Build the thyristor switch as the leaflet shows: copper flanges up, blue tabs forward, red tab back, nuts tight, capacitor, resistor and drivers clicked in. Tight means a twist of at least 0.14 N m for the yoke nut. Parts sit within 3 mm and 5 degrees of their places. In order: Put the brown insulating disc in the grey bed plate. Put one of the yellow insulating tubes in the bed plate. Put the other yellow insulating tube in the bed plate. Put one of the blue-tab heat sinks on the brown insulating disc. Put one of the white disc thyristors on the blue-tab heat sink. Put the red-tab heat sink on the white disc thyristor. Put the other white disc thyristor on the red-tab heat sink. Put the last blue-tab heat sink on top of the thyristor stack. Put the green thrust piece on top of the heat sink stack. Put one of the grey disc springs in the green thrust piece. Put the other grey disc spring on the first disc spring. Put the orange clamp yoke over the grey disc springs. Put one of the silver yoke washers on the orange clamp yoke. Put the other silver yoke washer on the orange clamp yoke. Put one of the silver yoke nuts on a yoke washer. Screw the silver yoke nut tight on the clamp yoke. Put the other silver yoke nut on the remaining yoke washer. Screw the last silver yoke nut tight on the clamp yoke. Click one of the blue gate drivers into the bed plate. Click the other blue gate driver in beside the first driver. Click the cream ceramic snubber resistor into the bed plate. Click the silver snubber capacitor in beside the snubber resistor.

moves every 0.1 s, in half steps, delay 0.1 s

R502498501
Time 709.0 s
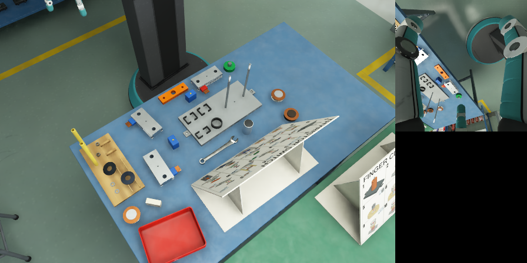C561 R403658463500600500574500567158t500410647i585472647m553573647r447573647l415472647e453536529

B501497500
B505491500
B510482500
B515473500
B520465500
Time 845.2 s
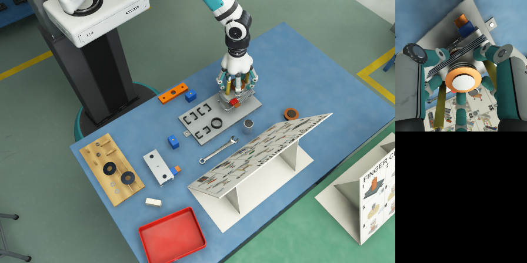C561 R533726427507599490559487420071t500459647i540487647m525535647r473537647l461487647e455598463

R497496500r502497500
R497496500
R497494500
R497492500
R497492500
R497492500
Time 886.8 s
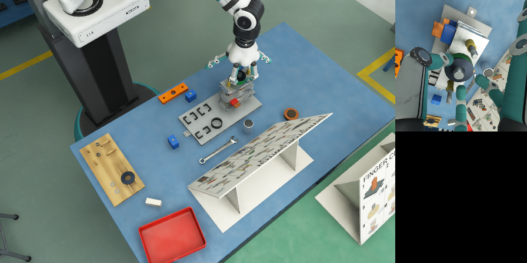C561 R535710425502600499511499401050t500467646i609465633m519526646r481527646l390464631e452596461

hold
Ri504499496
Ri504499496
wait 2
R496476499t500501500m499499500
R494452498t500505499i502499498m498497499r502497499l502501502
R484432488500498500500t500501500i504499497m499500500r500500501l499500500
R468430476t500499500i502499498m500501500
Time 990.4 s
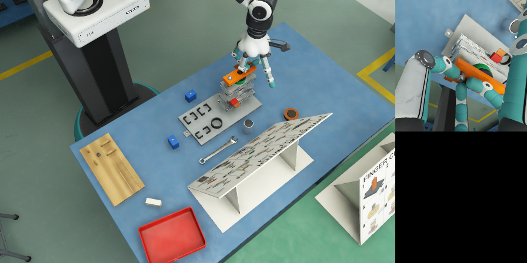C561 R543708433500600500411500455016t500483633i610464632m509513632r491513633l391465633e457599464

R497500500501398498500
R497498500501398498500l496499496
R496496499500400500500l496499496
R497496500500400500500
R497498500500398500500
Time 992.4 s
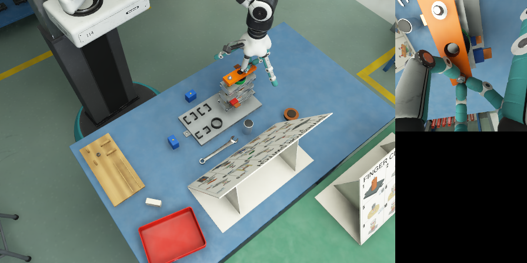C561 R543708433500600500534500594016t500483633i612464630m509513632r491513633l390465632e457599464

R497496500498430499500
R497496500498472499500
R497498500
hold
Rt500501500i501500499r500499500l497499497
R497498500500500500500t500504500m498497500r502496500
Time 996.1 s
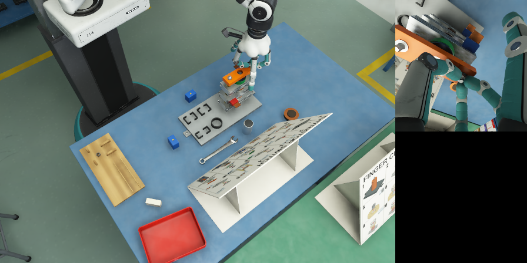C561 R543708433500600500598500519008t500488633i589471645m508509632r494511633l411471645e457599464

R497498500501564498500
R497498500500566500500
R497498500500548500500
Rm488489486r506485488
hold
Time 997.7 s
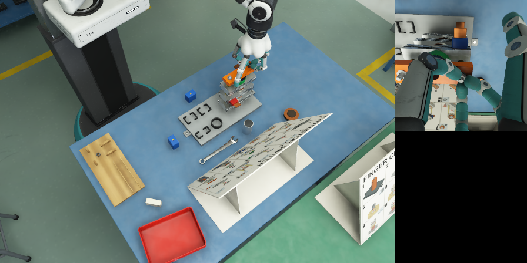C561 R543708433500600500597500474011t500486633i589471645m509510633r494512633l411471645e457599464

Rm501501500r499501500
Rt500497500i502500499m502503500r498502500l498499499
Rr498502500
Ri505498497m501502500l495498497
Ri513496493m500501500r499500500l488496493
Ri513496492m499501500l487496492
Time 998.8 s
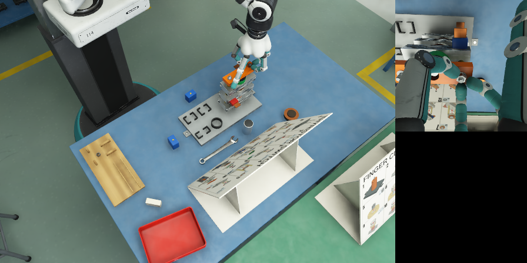C561 R543708433500600500597500474016t500483633i605466636m510513633r491513633l392465633e457599464

R497496500500538500500l495499496
R497498500500564500500l497499498
R497498500500572500500i504499497l496499496
R497498500500574500500i504499497
R497498500500574500500i504499497
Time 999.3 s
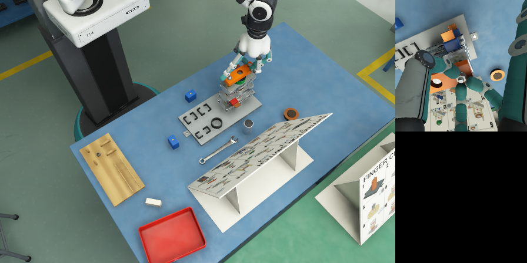C561 R543708433500600500574500432016t500483633i609465633m510513633r491513633l389464631e457599464

R497498500500564500500i503498496
R496498499498536499500l498499498
hold
R497496500
R497496500501500498500i501500500l496499496
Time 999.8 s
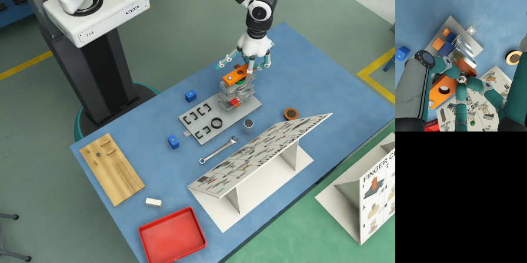C561 R543708433500600499543499410016t500483633i612463629m510513633r491513633l390464632e457599464

R497498500
hold
Rt500503500m498498500r502498500l497499497
Rt500505500m497496500r503496500
Rt500505500m497496500r503496500
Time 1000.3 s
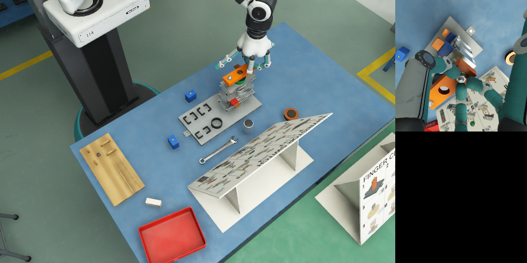C561 R543708433501600500543500410012t500486633i613463629m509512633r492512633l390464631e457599464

Rm497496500r503496500
Rt500502498m499499498r501498498l498499498
Rt500508493i498501502m495494494r504494494l500500499
Rt500512490i495502504m494492491r506491491l503501502
Rt500509493i494502505m495494494r505494494l504501503
Rt500510493i495502504m495493494r505493494l502501502
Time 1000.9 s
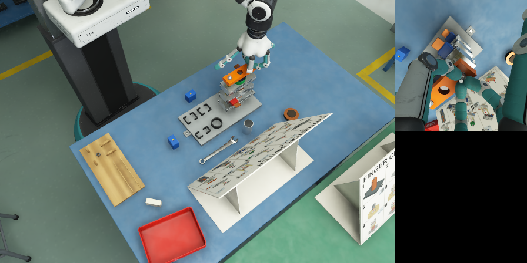C561 R543708433500600500543500410008t500488633i609465632m507510632r493510633l394465635e457599464

Rt500510492i494502505r506492493
Ri494502505m494492493l499500499
Rt500511491i494502504r506492492
hold
Rt500512491m493491492r507491492l503501502
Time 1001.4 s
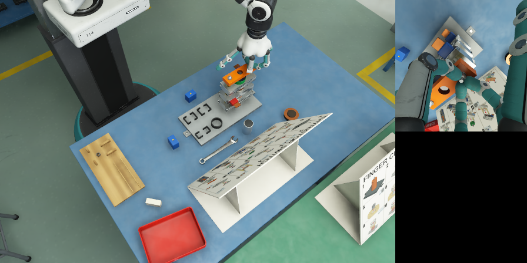C561 R543708433500600500543500410008t500488633i600468639m507510632r493510633l396466637e457599464

Rt500512490i496501502r507490491l505501503
Rt500513489i496501503m493490491l505502504
Ri496501503r508490490l505502503
hold
Rt500514488i498501501m492489490r508489489
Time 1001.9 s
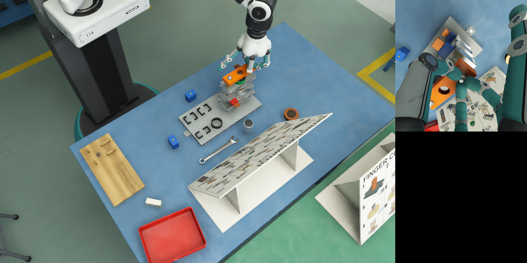C561 R543708433501600500543500410008t500488633i596469642m507510633r493510633l403469641e457599464

Rm492489489l503501502
R497498500500508500500t500515487i499501501m491488489r509488488l505501502
R497498500500534500500i497501501
R497498500500558500500t500516486m491488488r509487487l504501502
R497498500500566500500
R497498500500566500500i498501501m488488487l502501501
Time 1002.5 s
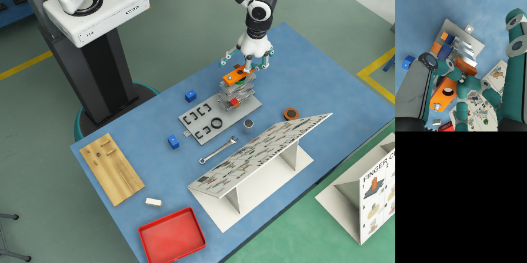C561 R543708433500600500514500401009t500488633i592470644m509509633r495511633l408470644e457599464

R497498500500566500500
R497498500500568500500i498501501r506484486l502501501
R497500500500568500500
R497500500500568500500m485490486
R497500500500568500500
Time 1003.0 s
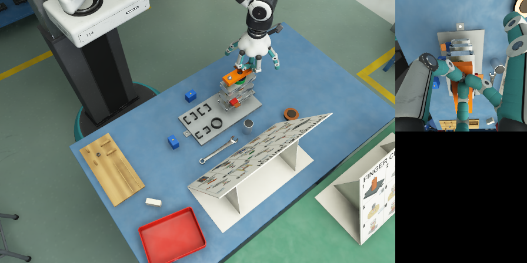C561 R543708433500600500452500412009t500488633i590471645m511508633r496512633l410471645e457599464

R497500500500562500500
R497500498500544500500
R496500499500530500500
R496502499500524500500r504483486
R496502499500522500500
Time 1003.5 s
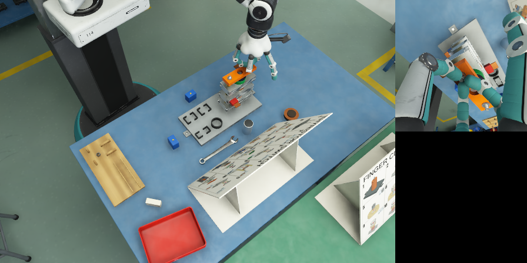C561 R543707433500600500419500441009t500488633i590471645m509508633r496512633l411471645e457599464

R496502499500522500500t501516486m485491486r504482486
R496502499500520500500
hold
Rt501516486m485492487r503481486
hold
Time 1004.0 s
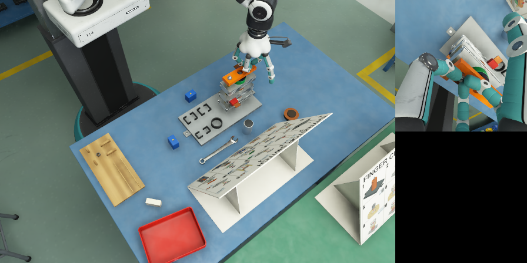C561 R543707433500600500411500454009t500488633i590471645m509508632r496513633l411471645e457599464

hold
R496502502
Rt501516486m485492487r502480485
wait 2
R497498500
Rt501516486
Rt501516486r502479485
Rt501516486m485492488r502479485
R497498500t501516486
Rt501516486m485493488
Rt502516486r502479484
Rt502516486m486493488
Rt501514488m489493490r502481487
Rt501506495m495497496r502492495
Rt500499500m501500500r501500500
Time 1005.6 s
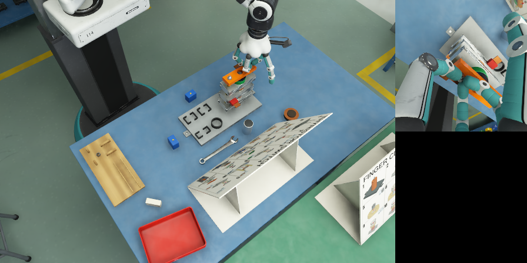C561 R543707432500600500411500454008t500488633i590471645m507508633r495512633l411471645e457599464

Rm500501500r500501500
Rt500499500m501501500r499501500
Rt500498500m500502500r499501500
Rt500496500i510496494m501504500r497502500l489496494
Ri516494491r497501500l485495491
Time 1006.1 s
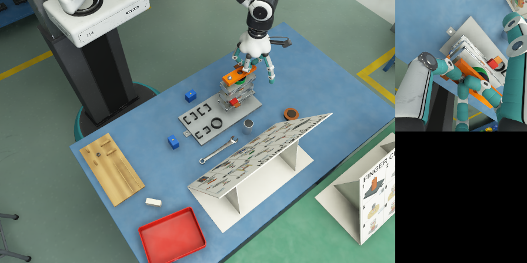C561 R544707433500600500411500454012t500486633i591471644m509510633r494514633l409471644e457599464

Rt500498500r497500499l482494488
Ri512496491l488496491
Ri507498494l491497492
Ri504499497l494498495
Ri503499497
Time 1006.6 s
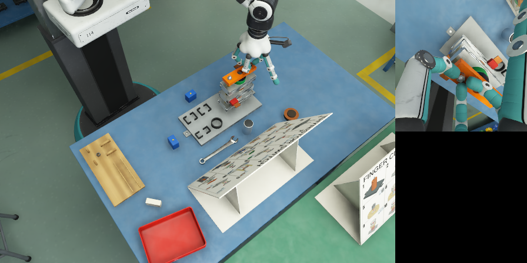C561 R543707433500600500411500454016t500484633i607465634m509513633r491514633l390464631e457599464

Ri504499497
Ri504499496r500499500
R497496500t500499500m501501500r499500500
R496482502
R494462501r499501500
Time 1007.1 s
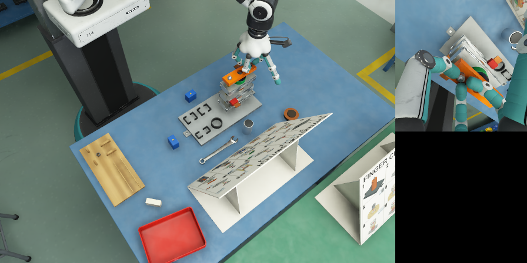C561 R543706433500600500411500454017t500483633i612464630m510513633r490513633l387464629e457599464

R482448497500504500500m500501500
R467442487500508500500
R444458474500512500500
R420484463500516500500
R403508455500518500500
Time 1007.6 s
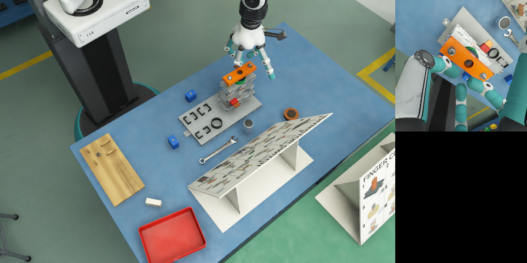C561 R532696427500600500407500462019t500483633i612464629m510514633r490514633l387464629e446590464

R397526453500520500500
R395536452500522500500
R395540452500522500500
R397540453499520502500
R397540453499520502500
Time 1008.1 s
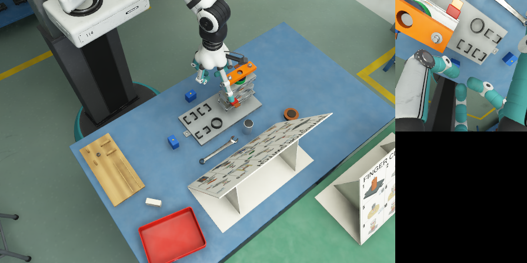C561 R506704416501600500402501480019t500483633i612464629m510514633r490514633l387464629e436584461

R397540453500522500500
R395540452500522500500
R395542452499520502500
R397542453499520502500
R397540453500522500500
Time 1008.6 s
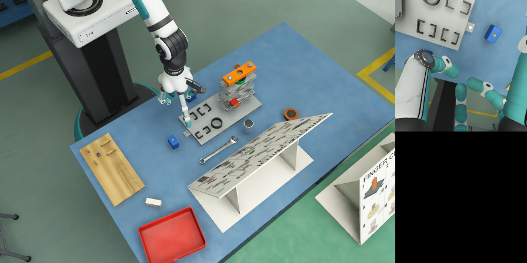C561 R478716402500600500400500500019t500483633i612464629m510514633r490514633l387464629e427582455

R395540452500522500500
R395542452499520502500
R397542453499520502500
R397540453499522502500
R397540453499522502500
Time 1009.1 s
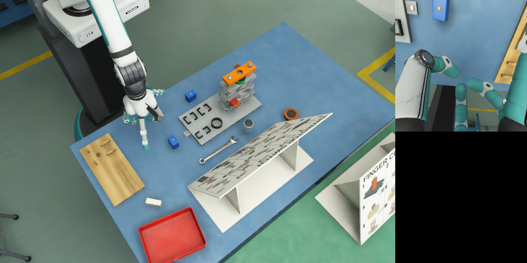C561 R447729388501600500403501522019t500483633i612464629m510514633r490514633l387464629e418585442

R397540453499520502500
R398540452499520502500
R401540454499520502500
R406538458499520502500
R418534462499516502500
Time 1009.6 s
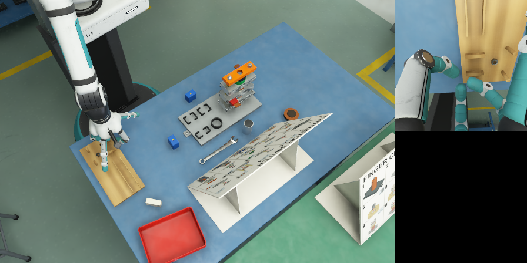C561 R420741375500600501409500541019t500483633i612464629m510514633r490514633l387464629e408592429

R432530467497514500500
R453526479497510500500
R473524489499506502500
R488516496
hold
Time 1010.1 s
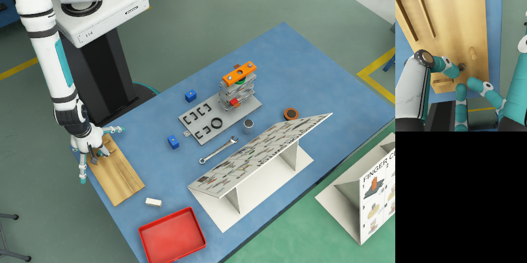C561 R408748370500600500413500548019t500483633i612464629m510514633r490514633l387464629e402598423

hold
hold
hold
R502498501
R503498502
hold
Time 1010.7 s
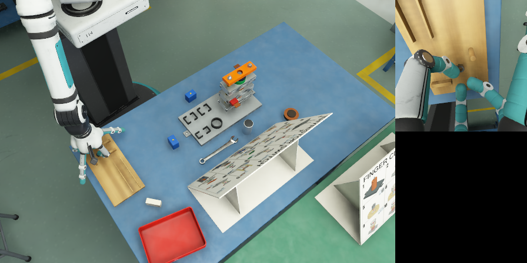C561 R409748370500600500413500548019t500483633i612464629m510514633r490514633l387464629e403598422

hold
hold
R499512502
R500524500501500498500
R500526500
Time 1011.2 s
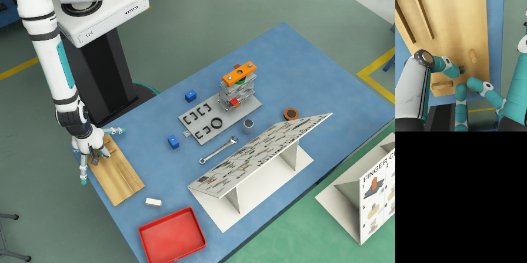C561 R409751370500600500413500548019t500483633i612464629m510514633r490514633l387464629e403600420

R497520500
R499510502
hold
hold
R499498502t500502500m499498500r501499500
Rt500506500m497496500r503496500
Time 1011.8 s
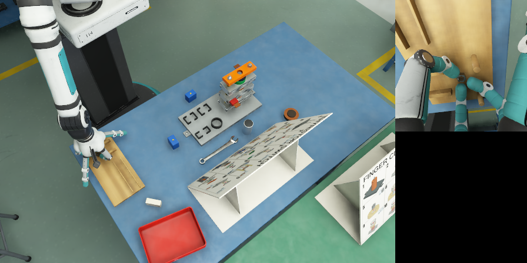C561 R409754370501600500413500548019t500483633i612464629m510514633r490514633l387464629e403602419

Rm497496500
Rt500506500m497495500r503496500
Rt500501500m500499500r503496500
Rt500500499r502498500
Rt500503497i499500501m498497497r501498498l501500501
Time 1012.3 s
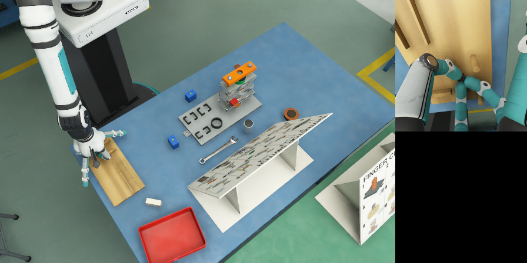C561 R409754370501600500413500548009t500488634i612464629m508511634r493510634l387464629e403602419

Rt500505496i496501504m497496496r501498497l505502504
Rt500504497i494502505m497497497l506502505
Rt500504498i494502505l506502505
Ri494502505r501499499l506502505
Ri494502505l506502505
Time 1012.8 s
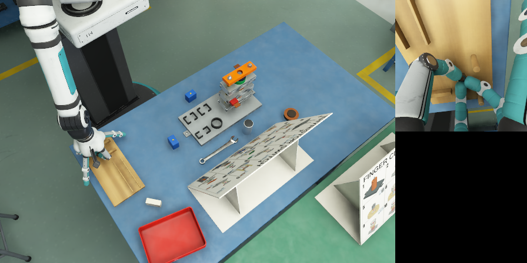C561 R409754370501600500412500548009t500488633i606466635m508511633r493510632l394466635e403602419

Ri494502504m497496497l506502504
R499496502t500504497i495502504m497495497r502498498l506502504
R499478502i496501503l505501503
R499458502500498500500i495502503l506502504
R503448502500496500500i498501501
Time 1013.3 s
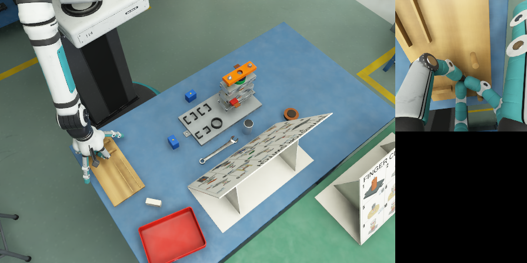C561 R409749369501600500412500548009t500488633i599468641m508511633r493510632l402468641e402599421

R512450507500492500500
R537454518500476500500i498501501l502501501
R559456528500460500500
R579456536500448500500i496501502l501500500
R589456541500440500500i496501502l502500501
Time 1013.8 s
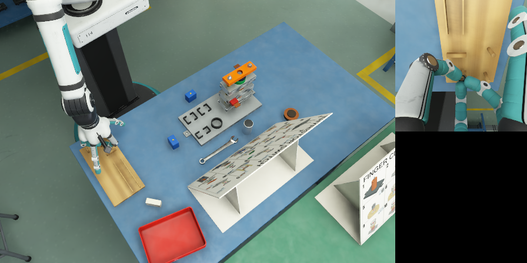C561 R421737375500600500402500521009t500488633i595470642m508511633r493510632l407470643e408590432

R593456544500438500500
R592454541501438498500
R592454541501436498500
R592456541501436498500
R592456541501438498500
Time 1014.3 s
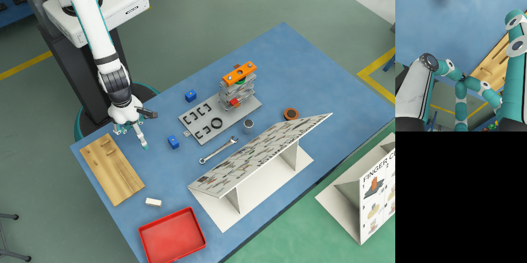C561 R447725386500600500408500461008t500488633i592470644m508511633r493510632l408470644e417584444

R592454541501438498500
R592454541501438498500
R592456541501438498500
R592456541501438498500
R592454541501438498500
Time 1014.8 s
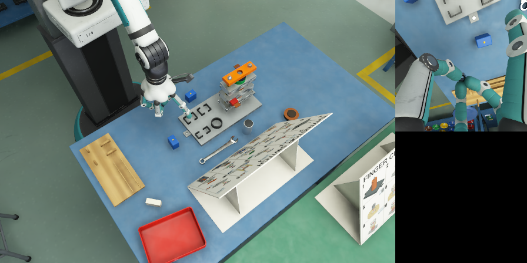C561 R474712397500600500446500416008t500488633i592470644m508511633r493510632l408470644e424581454

R591454540501438498500
R591456540498436499500
R591456540500436500500
R589456541501438498500
R591458540501438498500
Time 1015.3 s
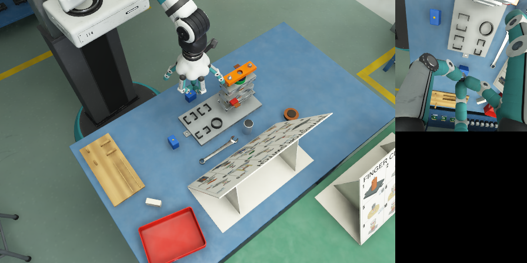C561 R500700409500600500505500400008t500488633i592470644m508511634r493510632l408470644e431582460

R591460540501438498500
R585474538501444498500
R573490533501450498500
R556514526500460500500
R541534519500470500500
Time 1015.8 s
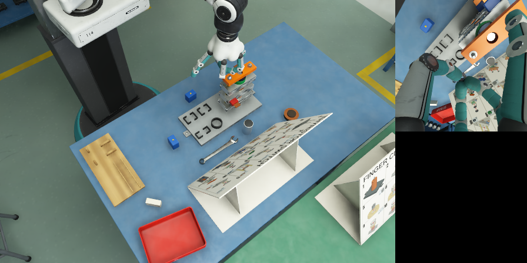C561 R522696418499600500553500415008t500488633i592470644m508511634r493510632l408470644e442588461

R523538510501482498500
R506532505
R497516500i499500500m497495496r502499499
hold
R497498500
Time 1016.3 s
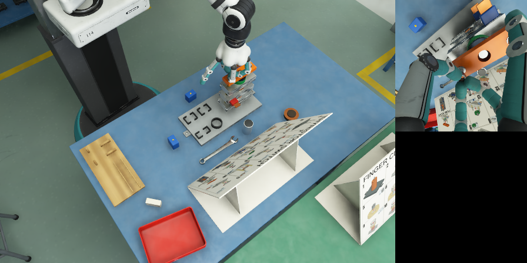C561 R525703420500600500559500420008t500488633i591470644m508511634r493510632l408470644e446591460

R497498500498500499500t500503498
Ri503499499m497496496r501500499l498500498
Ri504498498l496499498
Ri505498498r501498498l495499497
Rt500502499i504499498m498496497r501499499l495498497
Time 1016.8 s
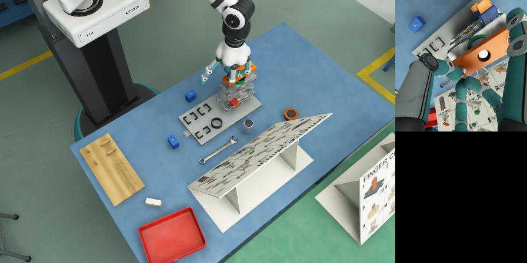C561 R525703420500600500559500420009t500488633i594469643m507511633r493510632l406469643e446591461

R496498499t500503498i504499498r501498499l496499498
R494498498
Ri502499498r501499499l498499499
hold
Ri500500499
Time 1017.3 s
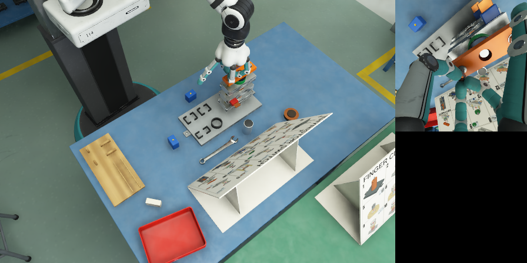C561 R525703419500600500559500420008t500488633i598468640m508510633r493510632l401468640e445591460

Rr501498499
R499500502
R500506503
R500510503
R499512502
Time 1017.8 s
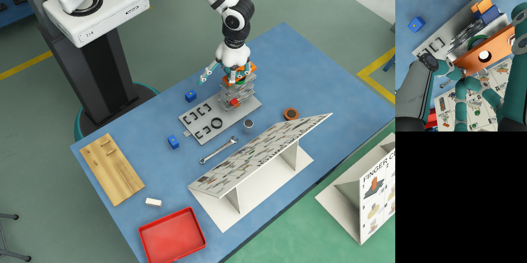C561 R525705420500600500559500420008t500488633i598468640m508510633r492510632l401467640e446591460

R497508500
Ri499500501m498498498r503498498l501501500
Rr503497497
Rt500504498i497501502m497497498l503501501
Ri496502503m497497497r504497496l504501502
R497498500i495502503l505501503
hold
